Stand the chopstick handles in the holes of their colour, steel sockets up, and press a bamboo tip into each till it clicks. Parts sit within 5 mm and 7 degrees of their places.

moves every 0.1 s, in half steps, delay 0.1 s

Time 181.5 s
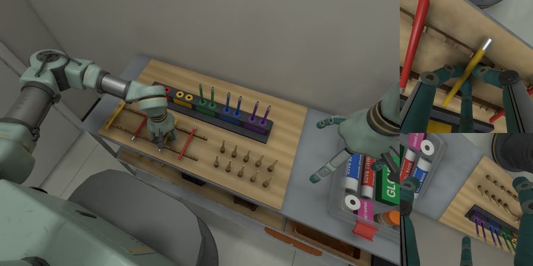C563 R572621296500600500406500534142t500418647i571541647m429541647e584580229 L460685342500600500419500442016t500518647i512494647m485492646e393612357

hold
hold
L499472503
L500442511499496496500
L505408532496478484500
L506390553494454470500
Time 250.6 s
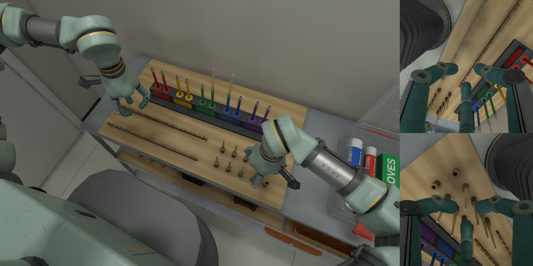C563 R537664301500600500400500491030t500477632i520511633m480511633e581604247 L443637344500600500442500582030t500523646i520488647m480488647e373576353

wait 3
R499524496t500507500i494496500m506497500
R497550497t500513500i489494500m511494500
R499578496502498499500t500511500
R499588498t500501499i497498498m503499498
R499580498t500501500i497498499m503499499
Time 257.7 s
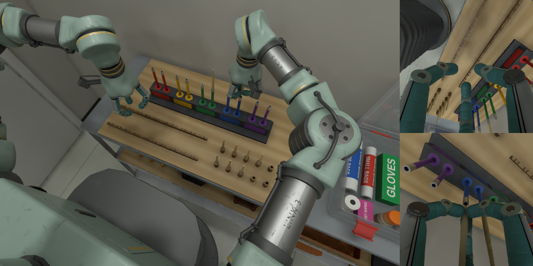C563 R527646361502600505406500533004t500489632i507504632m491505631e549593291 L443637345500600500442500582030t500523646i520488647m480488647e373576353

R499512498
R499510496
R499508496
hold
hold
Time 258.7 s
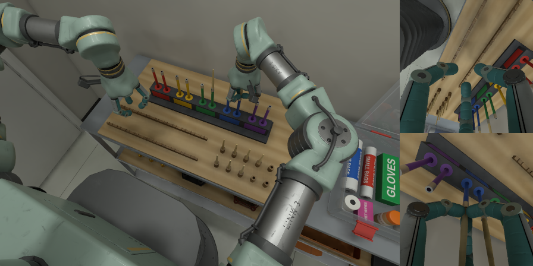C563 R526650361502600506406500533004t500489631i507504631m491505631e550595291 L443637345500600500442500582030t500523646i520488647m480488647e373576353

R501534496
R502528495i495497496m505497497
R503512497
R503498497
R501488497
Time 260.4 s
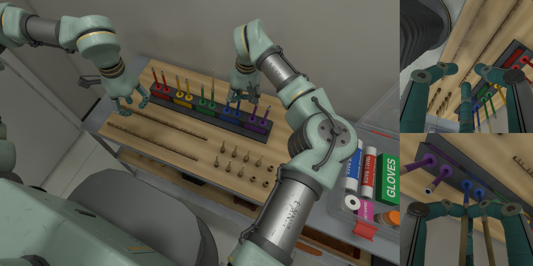C563 R526651361502600505406500533004t500489631i507505631m492506631e550596291 L443637345500600500442500582030t500523646i520488647m480488647e373576353

R499490498t500501499i498499499m501499499
R499468498t500499500i501500500m499500500
R501440497t500498500i502501500m498501500
R501398496t500497500i503502500m497502500
R502364493t500496500i504502500m496502500
R504342482t500491500i510506500m492504500
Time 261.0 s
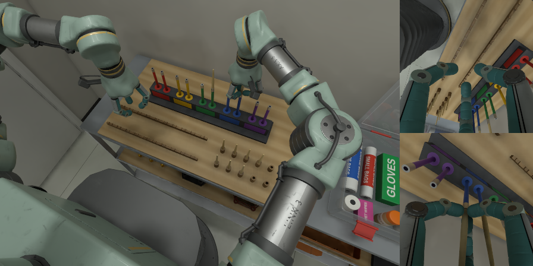C563 R526644361502600505406500534008t500487632i509506632m490507632e549591291 L443637345500600500442500582030t500523646i520488647m480488647e373576353

R510346464500498500500t500492501i509505501m492504501
R526396425498486501500i507504501
R540456388496474499500m497501501
R552518362496464499500t500499500e606524404
R556560354494458500500m499500500
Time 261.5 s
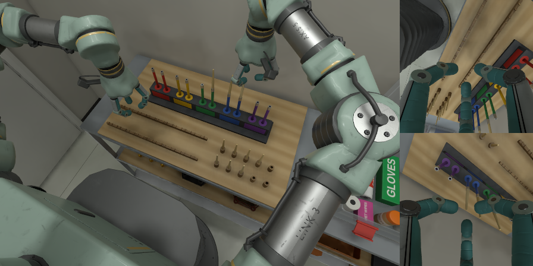C563 R529620352502600505404500528028t500478633i519511632m481512632e554575284 L442637345500600500442500582030t500523646i520488647m480488647e373576353

R551590360494456502500
R547608370494458502500i501500500
R539626384494462502500
R533636399494468500500
R525638421496478499500
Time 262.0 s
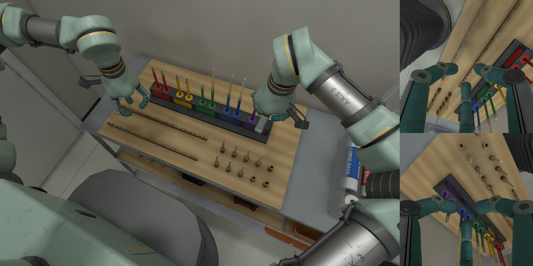C563 R539637326500600502400500501030t500477632i520511633m480512632e574587264 L443637344500600500442500582030t500523646i520488647m480488647e373576353

R518630443
R510608464498494501500
R506580481
R501548491
hold
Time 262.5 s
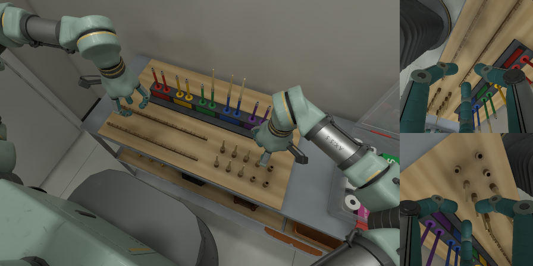C563 R543661315500600500400500490030t500477632i520511633m480512632e579601254 L443637344500600500442500582030t500523646i520488647m480488647e373576353

hold
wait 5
R498496501
hold
hold
hold
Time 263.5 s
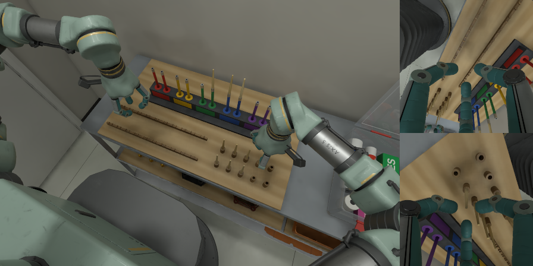C563 R543664315500600500400500490030t500477632i520511633m480512632e579603254 L443637344500600500442500582030t500523646i520488647m480488647e373576353

R497524497t500504500i496498500m503498500
R497550497t500512500i490494500m510494500
R497578497i490494500m510494500
R497590497t500500499i498499499m502499499
R497582497t500502498i495497497m505497497
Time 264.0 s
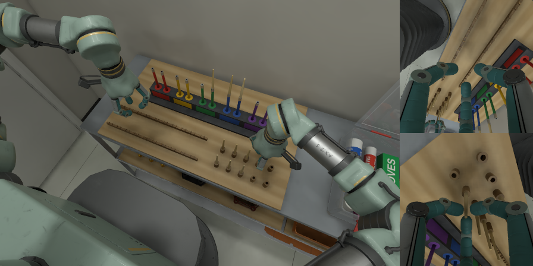C563 R543672315500600500400500490010t500488633i512506633m488507633e578607254 L443637344500600500442500582030t500523646i520488647m480488647e373576353

R499566498t500499500i499500500m501500500
R499540498t500503500i496498499m504498499
R499520498t500503499i495497498m505497498
R499508498t500502501i499499501m501499501
Rt500500501i500500501m500500501
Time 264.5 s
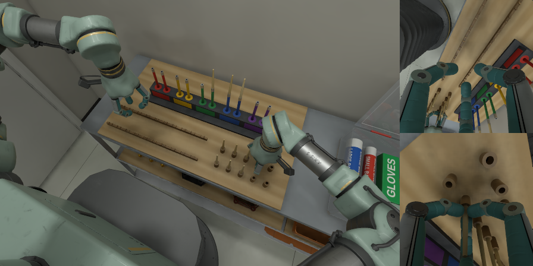C563 R543683315500600500400500490005t500488631i508505631m491505631e577614254 L443637344500600500442500582030t500523646i520488647m480488647e373576353

Rt500502499i498499499m502499499
Rt500504496i494497495m505497495
hold
Rt500505497m506496496
R499494498t500504498i495497497
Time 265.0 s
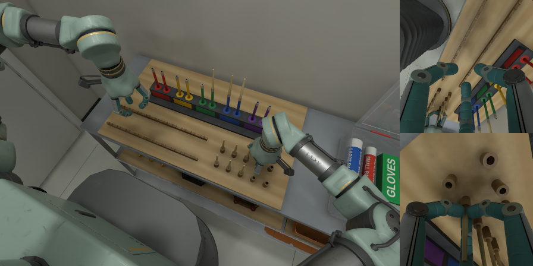C563 R543683315500600500400500490004t500489631i508505631m492505631e577614254 L443637345500600500442500582030t500523646i520488647m480488647e373576353

R499478498
R499458498
R499444498
R501440497
R513454500
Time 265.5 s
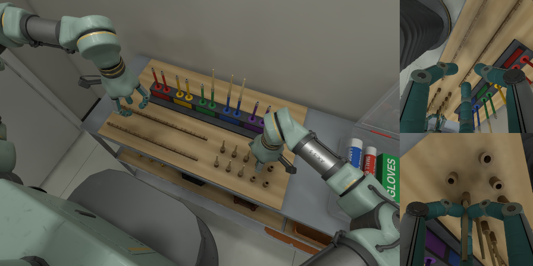C563 R543677315500600500400500490004t500489631i508505631m492505631e577612254 L443637344500600500442500582030t500523646i520488647m480488647e373576353

R528474501
R537502502
R536526500
R525544499
R513554500
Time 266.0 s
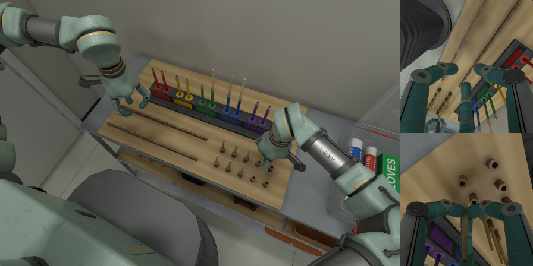C563 R548676315500600500400500490004t500489631i508505631m492505631e579609252 L443637344500600500442500582030t500523646i520488647m480488647e373576353

R504560499
R499564496
R499556496
R499546496
R498536494
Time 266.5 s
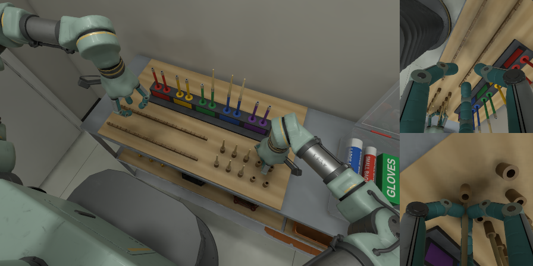C563 R549686316500600500400500490004t500488631i507505631m492505631e578615252 L443636344500600500442500582030t500523646i520488647m480488647e373576353

R501518496
R499478498
R499438498
R499386503500502500500
R496346508t500505498i496495497m504496497
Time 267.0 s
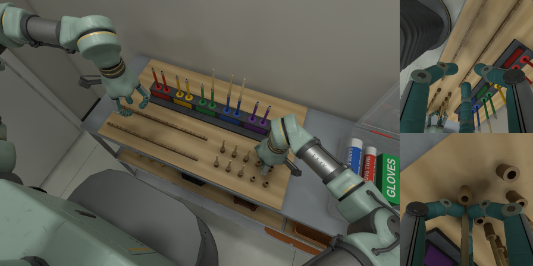C563 R549685316500600500400500490004t500488631i507505631m492505631e578616252 L443637345500600500442500582030t500523646i520488647m480488647e373577353

R492328524500508500500
R485328546500514500500
R478340580500524500500
R473356608498534501500
R473380631498542501500
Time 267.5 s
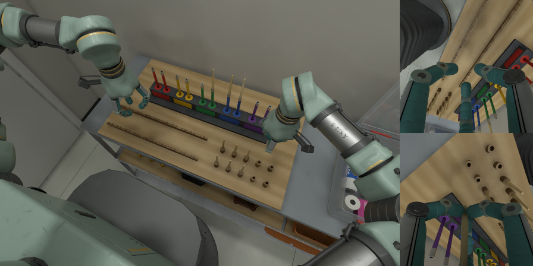C563 R548653324500600501400500499004t500488632i507505631m492505631e577598258 L443636344500600500442500582030t500523646i520488647m480488647e373576353

R471404644500546500500
R470444641502546499500
R468482622502544499500
R475516584502532499500
R483534547
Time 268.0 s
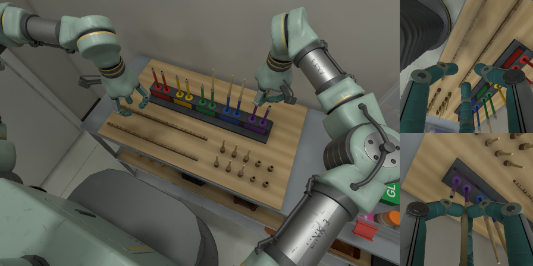C563 R542640351500600500404500529004t500488632i507504631m492505631e561588281 L443637345500600500442500582030t500523646i520488647m480488647e373576353

R492530518
hold
hold
Rt500505497m504495497
R499498496500500500500
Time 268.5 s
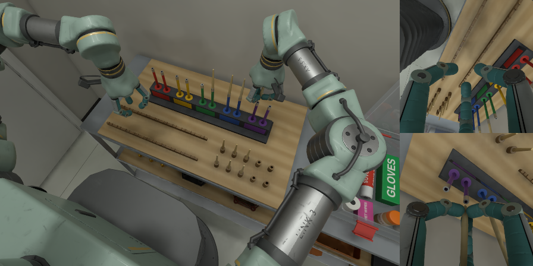C563 R540644355500600500406500534004t500488632i507504631m492505631e556591286 L443637344500600500442500582030t500523646i520488647m480488647e373576353

hold
hold
R499502496502500499500
R497508497504500501500
R497512497
R499516498
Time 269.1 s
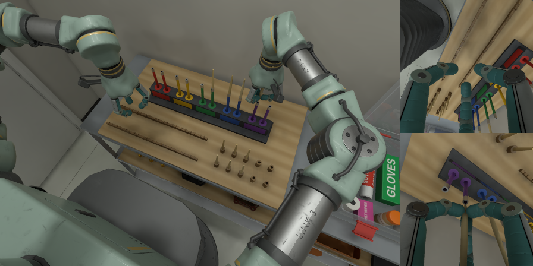C563 R540645355500600501406500534004t500488632i508504631m492505631e556591286 L443637345500600500442500582030t500523646i520488647m480488647e373576353

R499516498502500499500
R501514497
R501512496
R501512496
hold
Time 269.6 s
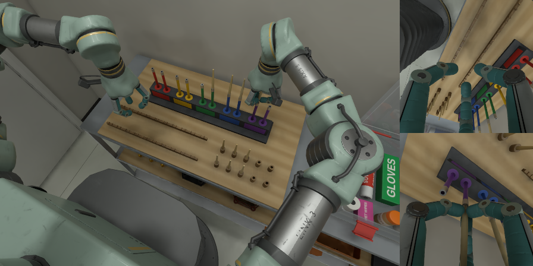C563 R540648355500600502406500534004t500488632i507504631m492505631e557594285 L443637345500600500442500582030t500523646i520488647m480488647e373576353

R501506496
hold
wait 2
Ri497496497
R499502496
R499512496
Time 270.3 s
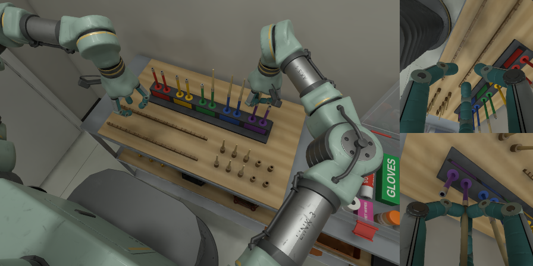C563 R540649355500600502406500534004t500488632i508504631m492505631e557594285 L443637345500600500442500582030t500523646i520488647m480488647e373576353

R499522496
R501530496
R501534496
R501532496
R501524496
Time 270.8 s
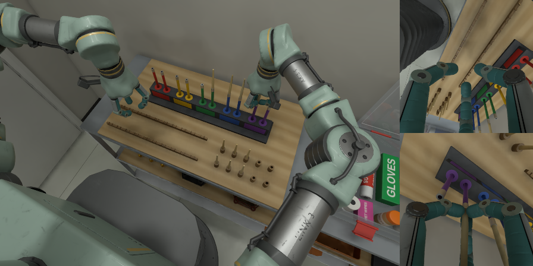C563 R540651355500600503406499534004t500488631i508504631m492505631e557596285 L443636344500600500442500582030t500523646i520488647m480488647e373576353

R501512496i494497497m505497497
R503500497
R503490497
R501482496
hold
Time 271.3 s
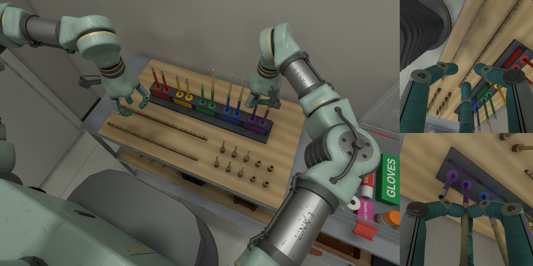C563 R540651355500600502406500534004t500489631i508505631m492505631e557596285 L443637345500600500442500582030t500523646i520488647m480488647e373577353

R498486494
R498498494
R499506496
R501510497
hold
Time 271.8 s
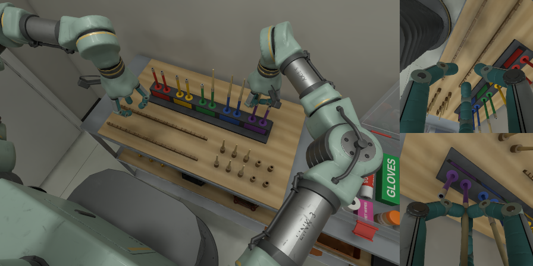C563 R540650355500600502406500534004t500489632i507505632m492505632e557595285 L443637344500600500442500582030t500523646i520488647m480488647e373576353

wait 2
R499496496t500503498i496497497m504497497
R499490496t500501499i499499499m501499499
R499468498t500499500i501500500m499500500
R499440498t500498500i502501500m498501500
R499396498t500497500i503502500m497502500
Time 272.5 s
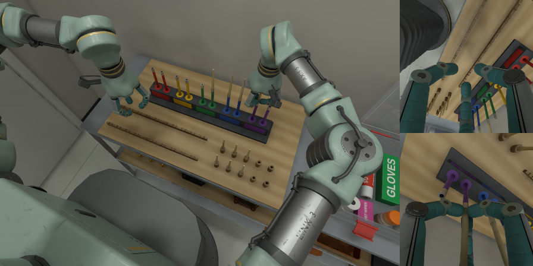C563 R540649355500600502406499534006t500487632i508505632m491506632e557595285 L443637345500600500442500582030t500523646i520488647m480488647e373576353

R500360494t500496500i504502500m496502500
R495340481t500491500i510505500m490505500
R489346459500498500500
R478396423500488500500t500495501i507504501m493503501
R470456388498476501500
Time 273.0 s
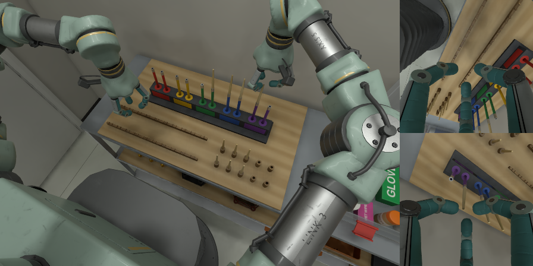C563 R539623352500600502406500533026t500478632i517510632m482511632e556578284 L443637345500600500442500582030t500523646i520488647m480488647e373576353

R465516362498466501500
R463556352496460501500
R462586354496456501500
R462606361496456499500
R465624374497460499500
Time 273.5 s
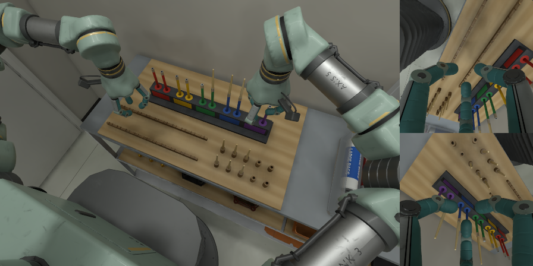C563 R532628327500600501400500510029t500477633i520511633m480511633e569580269 L443637344500600500442500582030t500523646i520488647m480488647e373576353

R468636388498466501500
R474640411498476501500
R480634433
R487612458
R493586475
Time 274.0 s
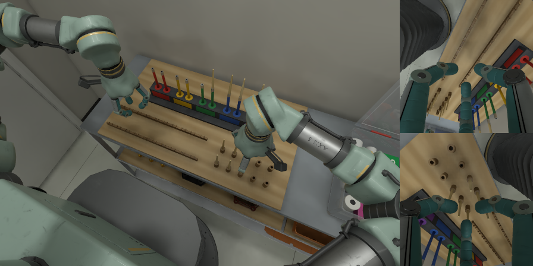C563 R527655308501600500400501491029t500477633i520511633m480511633e577597259 L443637344500600500442500582030t500523646i520488647m480488647e373576353

R495552487
hold
R499508496
hold
hold
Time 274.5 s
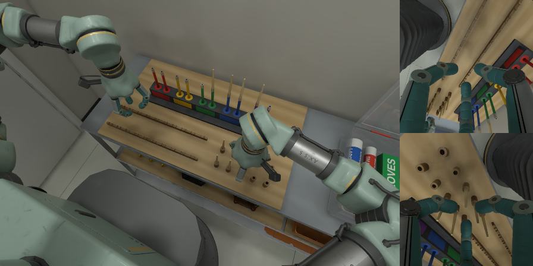C563 R527664306500600500400500491029t500477633i520511633m480511633e577605257 L443637345500600500442500582030t500523646i520488647m480488647e373576353

hold
R499524498t500509500i493496500m507496500
R499550498t500512500i490494500m511494500
R499578496t500504499i497498499m504498499
R499590496t500502498i496498497m504498497
R499582496t500502500i497498500m503498500
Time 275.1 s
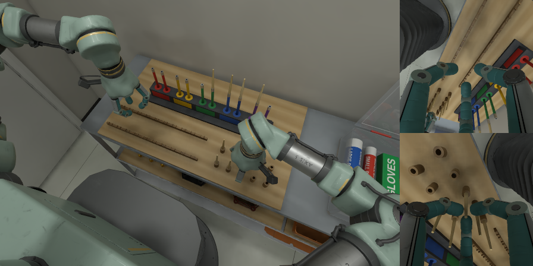C563 R527672306500600500400500491013t500486633i513508632m487507632e577609257 L443637345500600500442500582030t500523646i520488647m480488647e373576353

R499564498t500500499i498499500m502499500
R499540498t500502499i497498498m504498498
R499522498t500503500i498499500m502499500
Rt500501500i499499499m502499499
Rt500502499i497498498m503498498
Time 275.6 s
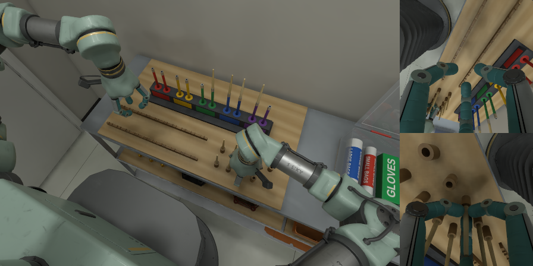C563 R527683306500600500400500491006t500488632i510506631m491505631e575616256 L443637344500600500442500582030t500523646i520488647m480488647e373576353

Rt500503498i494496496m506496496
Rt500504498
Rm505497497
hold
R499494498
R499478498
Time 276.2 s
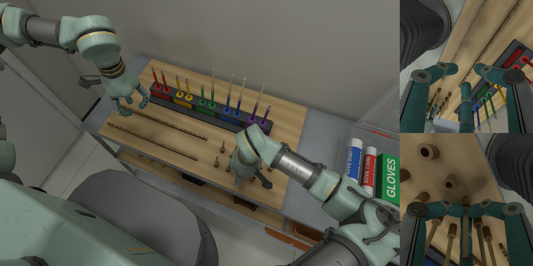C563 R527683306500600500400500491004t500489631i509505631m492504631e575617256 L443637345500600500442500582030t500523646i520488647m480488647e373576353

R499460498
R499444498
R501440497
R515454499
R528476501
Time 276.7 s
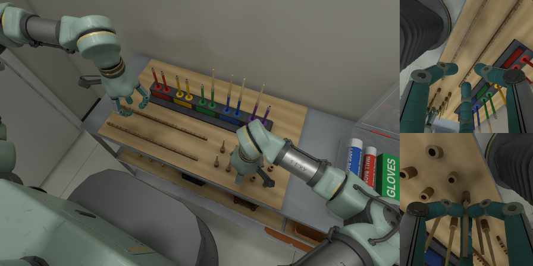C563 R527676306500600500400500491004t500489631i509505631m492504631e576613256 L443637345500600500442500582030t500523646i520488647m480488647e373576353

R537504502
R537526502
R526544501
R513554500
R506560498500500500500
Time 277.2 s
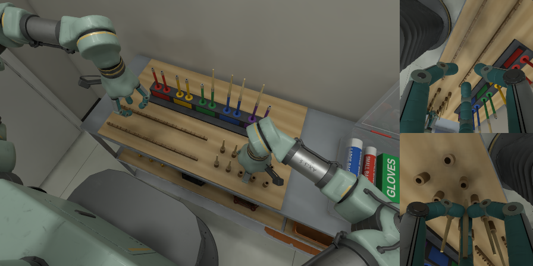C563 R532677306500600500400500491004t500489631i509505631m492504631e578612253 L443637344500600500442500582030t500523646i520488647m480488647e373576353

R501564496
R499556496
R498546494
R498534494
R501516496
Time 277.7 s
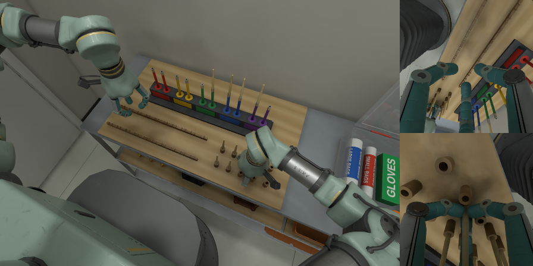C563 R533687306500600500400500491004t500489631i508505630m492505630e577618252 L443636344500600500442500582030t500523646i520488647m480488647e373576353

R501480497
R501442497
R500396500
R499358503
R501338504
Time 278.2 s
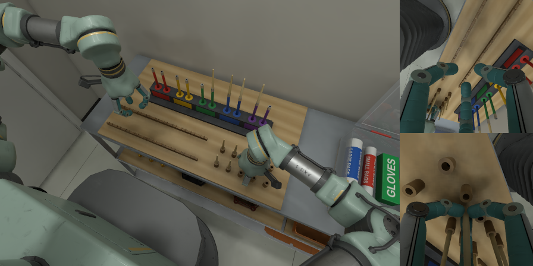C563 R533683307500600500400500491004t500488632i508505631m493504631e577615252 L443637345500600500442500582030t500523646i520488647m480488647e373577353

R505328509500504500500
R514328521500508500500t500505497m504498498
R522332537500514500500
R533346562498520501500
R546366586498528501500
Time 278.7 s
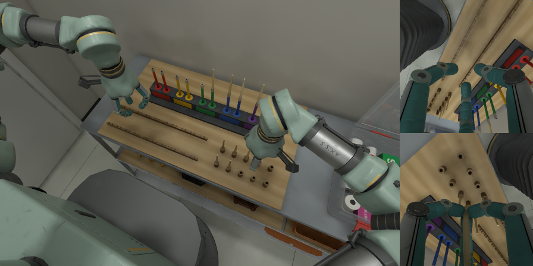C563 R535651310500600501400500495004t500489632i508506631m493505631e579596255 L443637344500600500442500582030t500523646i520488647m480488647e373576353

R555398610500534500500
R561434629500538500500
R561474640500540500500
R554506642502540499500
R535538626502534499500
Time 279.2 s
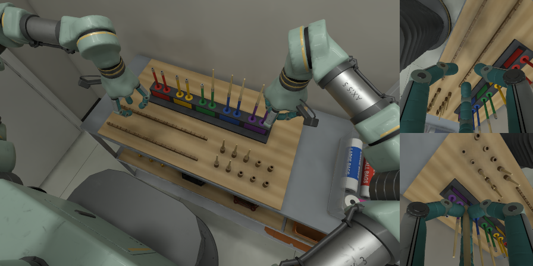C563 R546632331499600499401499516004t500489632i508506631m493505631e571583267 L443637345500600500442500582030t500523646i520488647m480488647e373576353

R517562600501526497500
R504568564501516497500
R497562533
R496540512i496495497
hold
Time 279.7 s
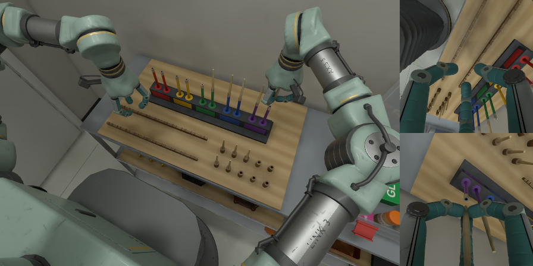C563 R550642350499600499406500533004t500489632i508506631m493505631e561588281 L443637345500600500442500582030t500523646i520488647m480488647e373576353

hold
hold
hold
L499498498
hold
R499502496499500503500
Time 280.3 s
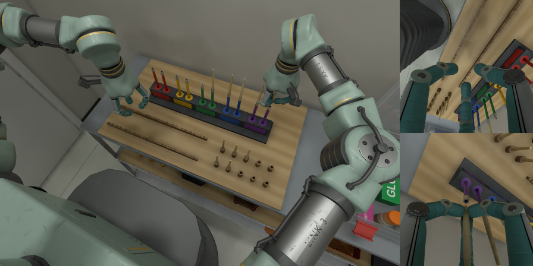C563 R549644351500600500406500533004t500489632i509505631m493505631e561590281 L443637345500600500442500582030t500523646i520488647m480488647e373576353

R499508496495500504500m503497498
R499512496
R499516498
R499514496
R501514496
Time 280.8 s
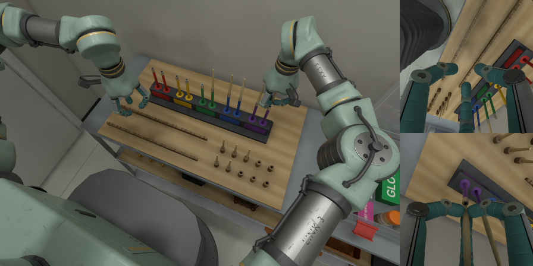C563 R549647351498600497406499533004t500489632i509505631m493505631e560591282 L443637345500600500442500582030t500523646i520488647m480488647e373576353

R501512496
R501512497
R499510498
hold
hold
